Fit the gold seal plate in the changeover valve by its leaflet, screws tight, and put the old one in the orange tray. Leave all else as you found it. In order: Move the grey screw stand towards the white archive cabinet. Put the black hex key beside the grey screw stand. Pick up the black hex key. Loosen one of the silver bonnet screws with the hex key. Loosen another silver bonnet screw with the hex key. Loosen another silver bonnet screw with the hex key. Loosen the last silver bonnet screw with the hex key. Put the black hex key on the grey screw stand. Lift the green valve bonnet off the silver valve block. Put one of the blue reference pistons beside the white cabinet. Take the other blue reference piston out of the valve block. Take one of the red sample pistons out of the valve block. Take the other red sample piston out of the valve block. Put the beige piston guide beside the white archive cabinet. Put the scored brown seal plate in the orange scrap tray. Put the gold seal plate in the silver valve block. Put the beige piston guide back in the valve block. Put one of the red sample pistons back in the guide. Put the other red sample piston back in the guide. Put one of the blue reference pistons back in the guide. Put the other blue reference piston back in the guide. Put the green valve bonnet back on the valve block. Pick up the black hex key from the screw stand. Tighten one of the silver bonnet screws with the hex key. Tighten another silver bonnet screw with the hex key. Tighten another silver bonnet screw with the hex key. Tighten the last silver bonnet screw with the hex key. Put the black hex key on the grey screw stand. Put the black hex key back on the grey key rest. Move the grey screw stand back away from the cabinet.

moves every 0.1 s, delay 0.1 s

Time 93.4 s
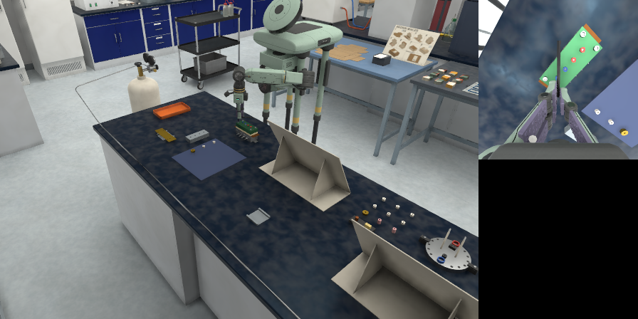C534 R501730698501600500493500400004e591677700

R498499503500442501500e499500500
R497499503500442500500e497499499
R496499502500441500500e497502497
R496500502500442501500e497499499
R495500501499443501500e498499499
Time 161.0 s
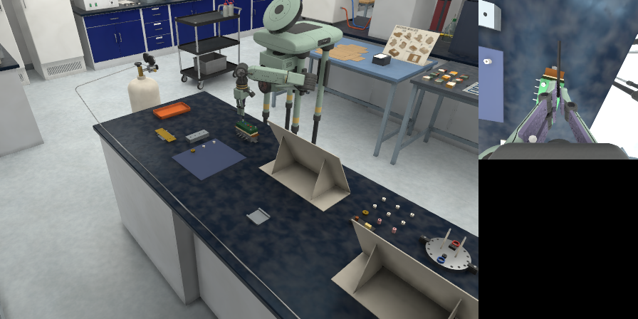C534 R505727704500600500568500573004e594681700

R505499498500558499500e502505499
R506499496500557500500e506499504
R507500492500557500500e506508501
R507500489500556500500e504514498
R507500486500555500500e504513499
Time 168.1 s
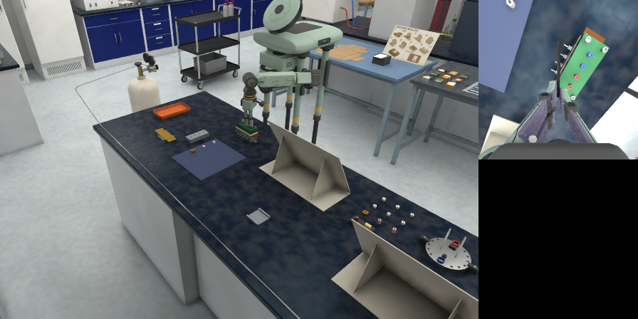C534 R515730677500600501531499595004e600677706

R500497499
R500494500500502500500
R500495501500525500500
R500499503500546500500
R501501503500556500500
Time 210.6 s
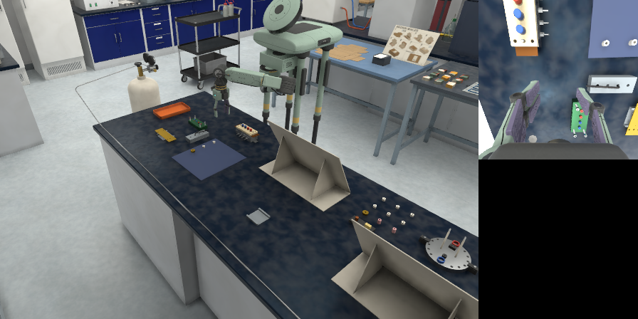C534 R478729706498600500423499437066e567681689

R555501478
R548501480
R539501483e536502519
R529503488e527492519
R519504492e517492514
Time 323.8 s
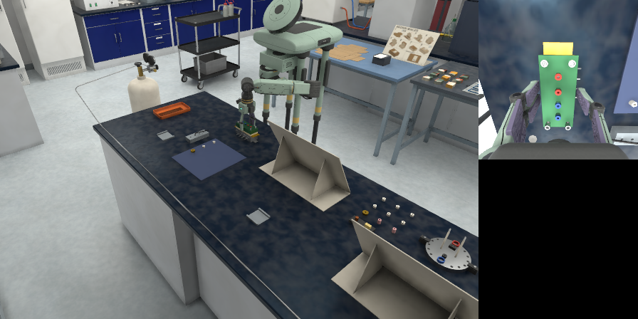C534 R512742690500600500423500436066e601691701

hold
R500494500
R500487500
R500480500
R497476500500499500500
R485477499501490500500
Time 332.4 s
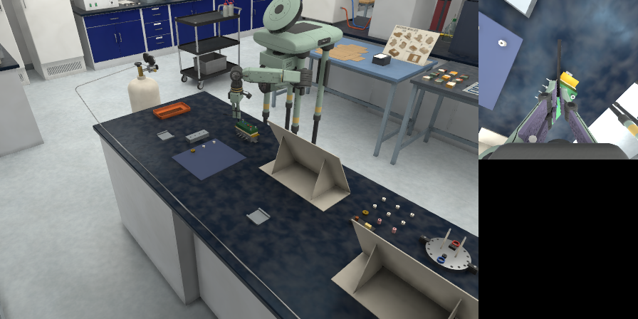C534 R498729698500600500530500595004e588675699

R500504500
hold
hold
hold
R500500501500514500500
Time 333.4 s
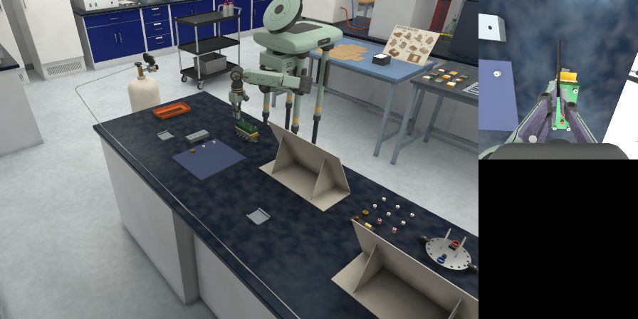C534 R498730699500600500578500562004e587684695

R503501501501560500500e504499502
R504501500500561500500e504500502
R504500500500562500500e504502501
R504500499500561500500e503501501
R503500498500560500500e502503500
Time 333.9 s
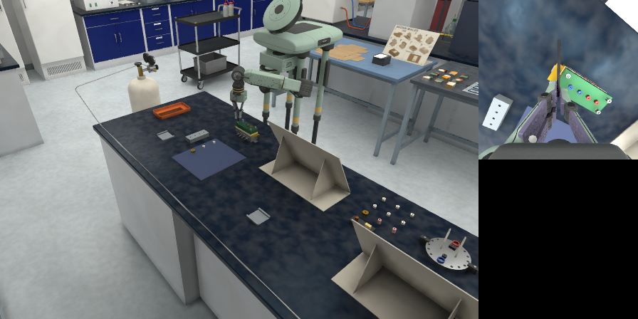C534 R500730700500600500591500458004e589687695

R503500498500560500500e502501501
R502500497500561500500e502498502
R501500497500560500500e501498501
R501500497500560500500e501496502
R500500497500561500500e500500500
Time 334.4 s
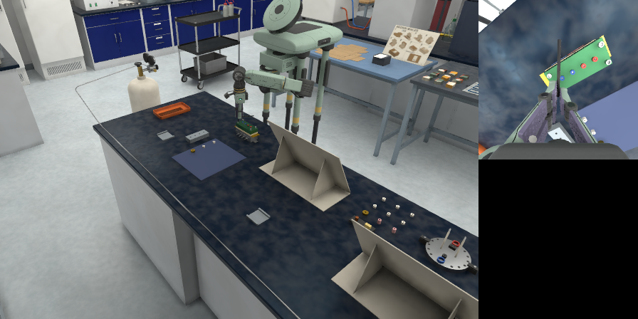C534 R501730698500600500502500400004e590687695

R499500497500561500500e499501499
R499500497500562500500e498500499
R498500498500561500500e497501498
R497500498500560500500e497498499
R497501499500561500500e496500498
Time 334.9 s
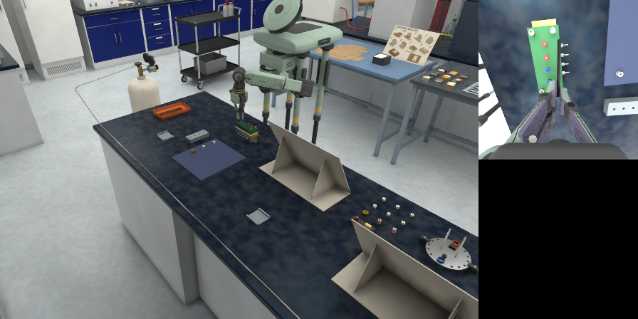C534 R501730696500600500412500453004e589687695

R497501500500561500500e496498499
R497501500500561500500e496498499
R497501501500562500500e496501498
R497501502500560500500e496503497
R498501502500558500500e497502498
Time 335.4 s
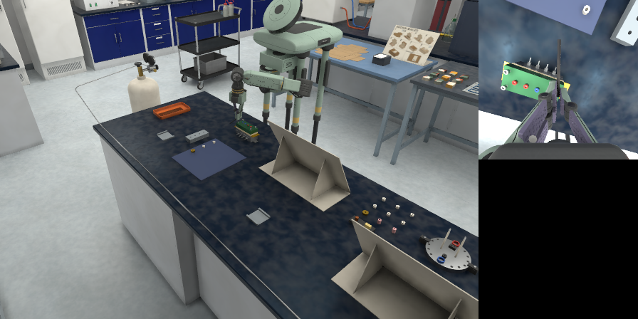C534 R499730696500600501420500559004e587687694

R499501502500545500500
R500500501500530500500
R500498501500514500500
R500495500500498500500
R501495499500474500500e504485506
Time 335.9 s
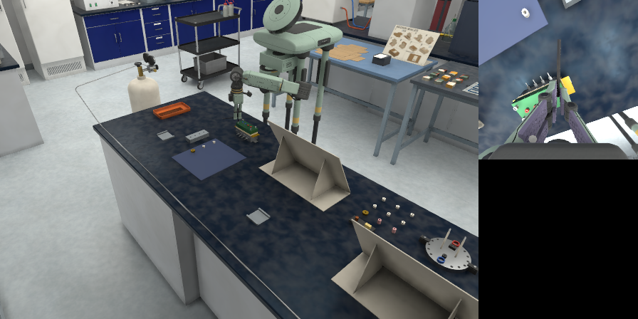C534 R498730697500600500476500597004e586690693

R502498498500454500500e507476511
R503500497500444500500e507479511
R503500498500443500500
R504499499500442500500
R504499500500441500500e505490507
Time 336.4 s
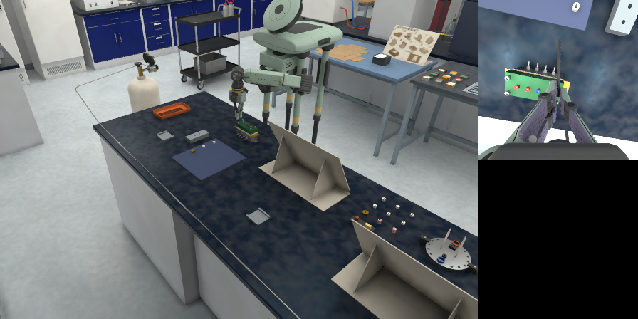C534 R499729696500600500415500553004e588680697

R503500500500441500500e503501501
R503501500500443500500e503502501
R503500502500442499500e503501501
R503499503500443500500e503500502
R502500503500443500500e502500501
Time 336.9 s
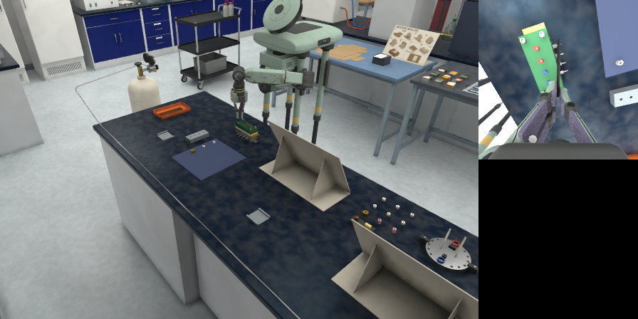C534 R501729697500600500413500451004e590677700

R501500503500441500500e501500501
R500500504500442500500e500498501
R500500504500442500500e500500500
R500500503500441499500e499499500
R499500503500442499500e498497501
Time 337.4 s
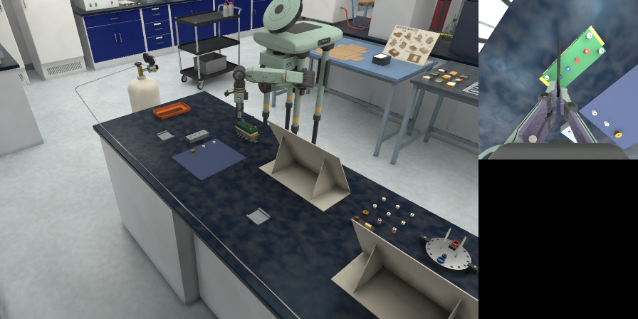C534 R501729698500600500501500400004e591677700

R497500502500442500500e498500499
R497499502500441500500e497503497
R497500501500442500500e497501498
R497500501500441500500e497500498
R497500500500441500500e496504496
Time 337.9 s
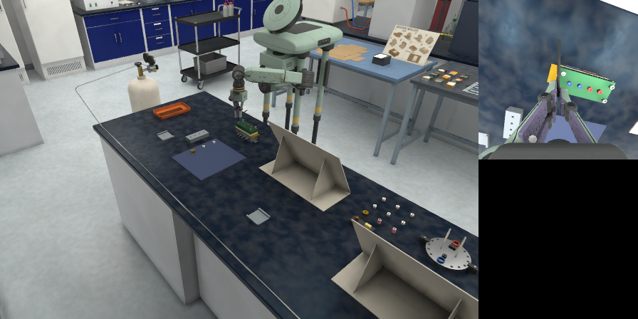C534 R500729700500600501588500452004e590677700

R497500500500443499500e496498499
R496500499500441499500e496498499
R497500498500443500500e497499499
R498500498500457500500e500496501
R499501499500470500500
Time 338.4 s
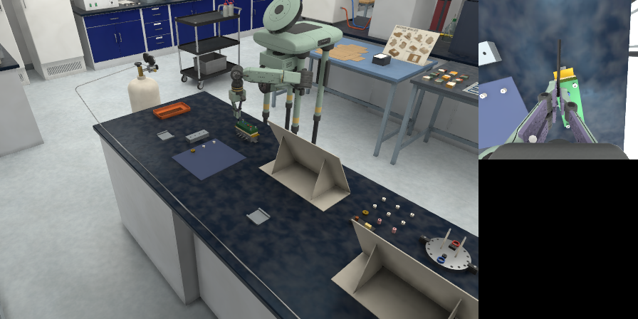C534 R498729699500600500585500553004e588677699

R499503500500485500500
R500506500500494500500
hold
R500502500
hold
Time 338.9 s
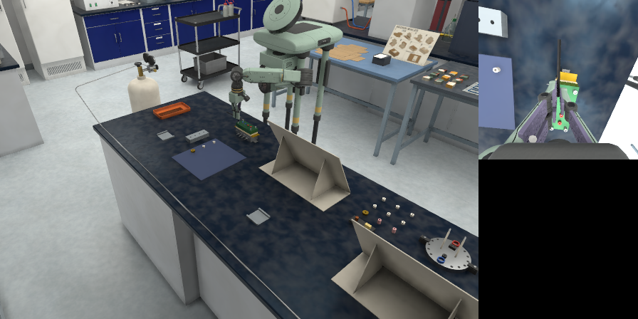C534 R498730699500600500566500575004e588674700

hold
R501501501500514500500
R501500502500529500500e500517492
R502500502500545500500
R503500502501556500500
R504500501501559500500e500521492
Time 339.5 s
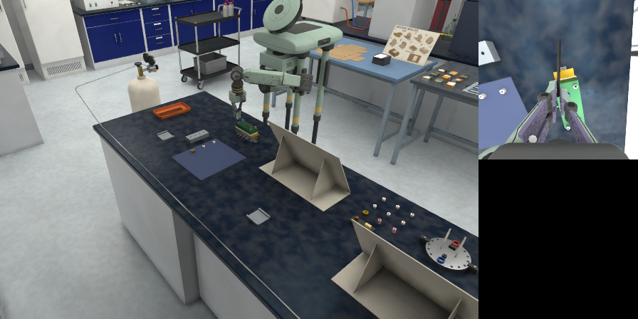C534 R499730699500600500594500534004e588680697

R504500501501559500500e501513496
R504501500500562500500e503504500
R504501500500561500500e502504500
R503501499500561500500e502501501
R503500498501561500500e501503500
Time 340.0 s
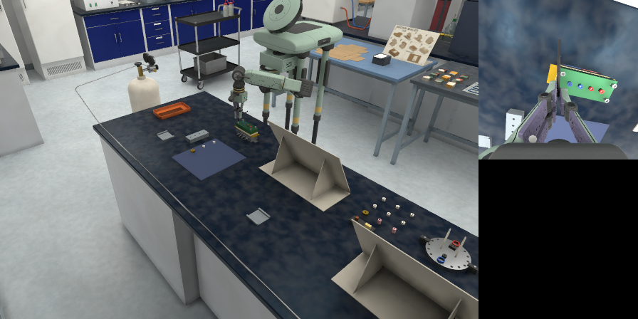C534 R500730699500600500573500431004e589687695

R502500498501561500500e501502500
R502500497500561500500e501500501
R501500497500561500500e500500500
R500500497500560500500e499499500
R499500497500561500500e499493502
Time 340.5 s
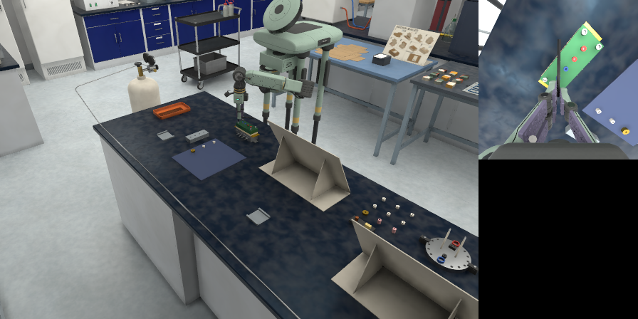C534 R501730698500600500471500404004e590688695

R499501498500562500500e499499500
R498501498500561500500e496499499
R498500498500561499500e496500498
R497501499500561499500e495498498
R497501500500562500500e496498499
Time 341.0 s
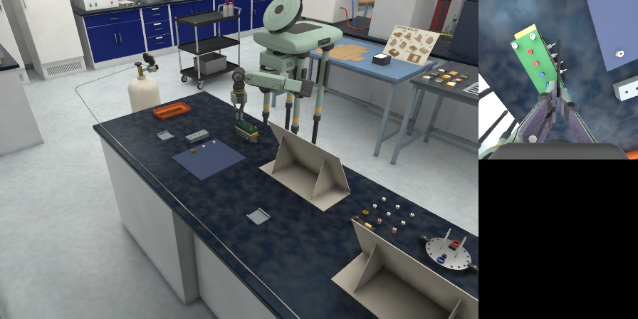C534 R500730696500600500401500485004e589687695

R497501501500561500500e496500498
R497501501500560500500e497498499
R497501502500562500500e494505496
R498501503500558500500
R499501502500546500500
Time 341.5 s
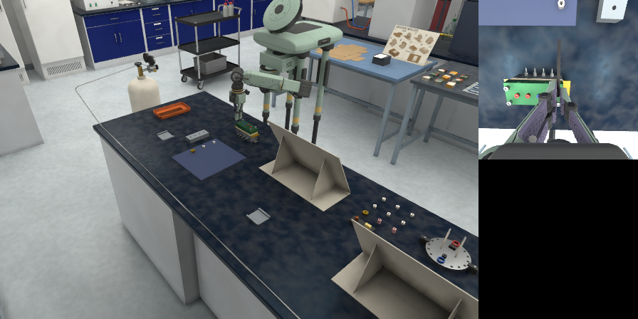C534 R498730697500600500443500582004e587687694

R500500502501530500500
R500498501
R501495500500498499500e500494501
R501495499500475499500e504482506
R502497498500454500500
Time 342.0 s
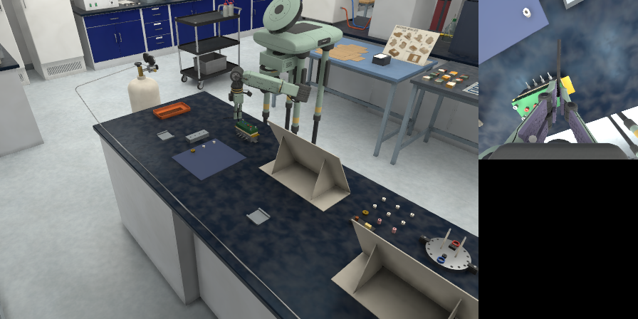C534 R498729697500600500470500596004e585692692

R503500497500443500500
R503500498500442500500
R503500499500442500500e506482510
R503500500500442500500
R504500500500441500500e506488508
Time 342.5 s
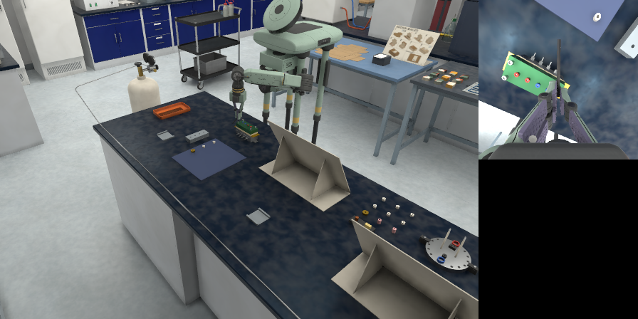C534 R500729696500600500403500523004e589681697

R504499501500442500500e505491507
R503500502500442500500e503499503
R502500502500443500500e502504500
R502500503500442500500e502499502
R502500503500442499500e501498501
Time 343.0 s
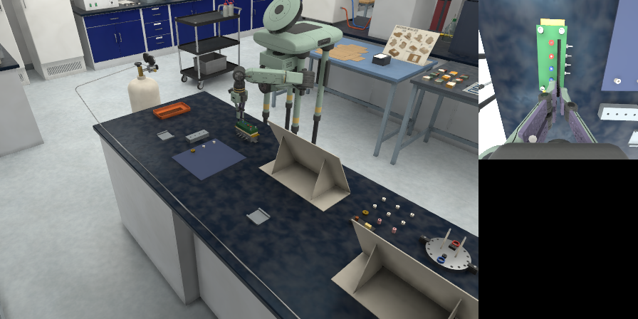C534 R501729697500600500432500426004e591678700

R501500504500441499500e500501499
R499500503500442500500e501500500
R499500503500441500500e499502499
R499499503500441500500e498504497
R498500503500443500500e498498500
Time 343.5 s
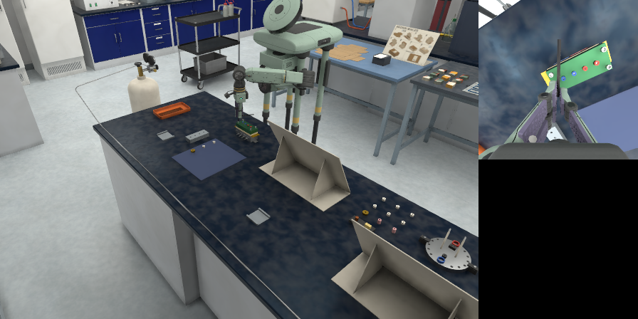C534 R501729699500600500532500405004e591677700

R497500503500441499500e497498499
R497500502500442499500e496500498
R496500500500442500500e497499498
R497500500500441500500e497502497
R497500500500442500500e497501498
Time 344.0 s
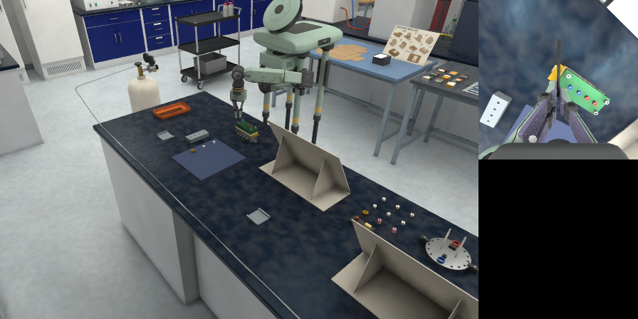C534 R500729700500600500598500482004e590677699

R497500499500441500500e496502498
R497500498500445499500e497496500
R498500498500457500500e498496501
R498500499500470500500e498504497
R499503499500484500500
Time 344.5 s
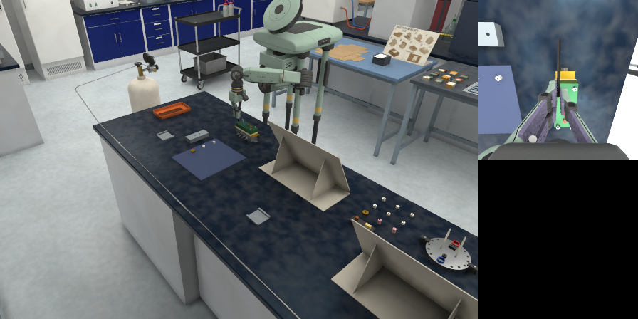C534 R498729699500600500573500569004e588676699

R500506500e499506497
R501505500e500505498
R500502500500500500500
hold
hold
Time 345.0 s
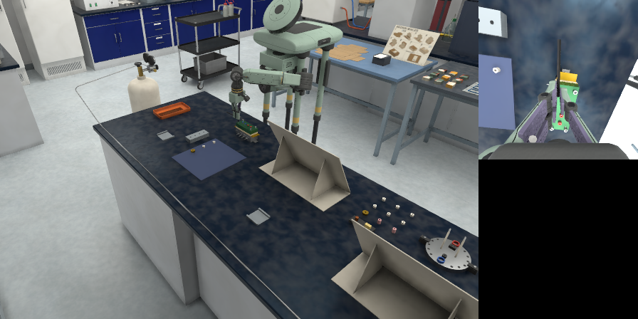C534 R498730699500600500566500575004e588679697

R501501501500514500500
R502500502500529500500
R502500502501544500500
R503500502501555500500e500518493
R504500502501560500500e501513496
